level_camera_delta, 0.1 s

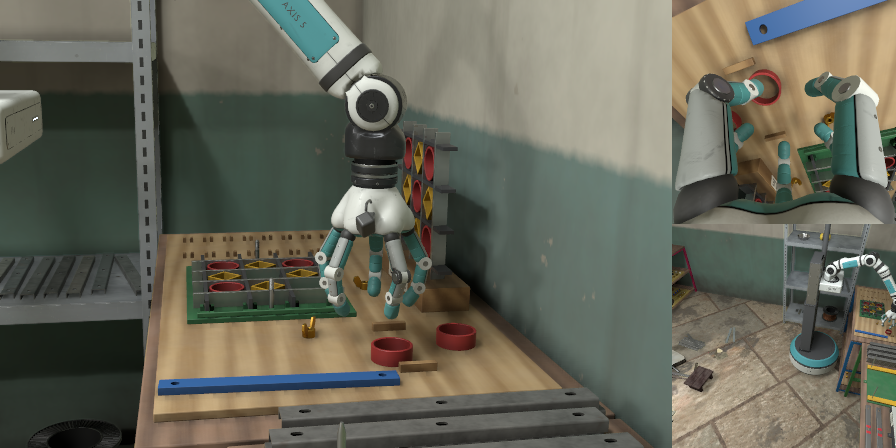R 50 324 1049, -1 100 0, -47 0 88, 84, tips 0 -50 147, 48 -15 146, 30 41 147, -29 41 147, -48 -15 146. Base. Camera 414, 0 21 98, 100 -1 0

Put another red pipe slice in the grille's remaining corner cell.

R523522481500494499501t500501500i500500500m501500500r500500500l500500500 B500500500
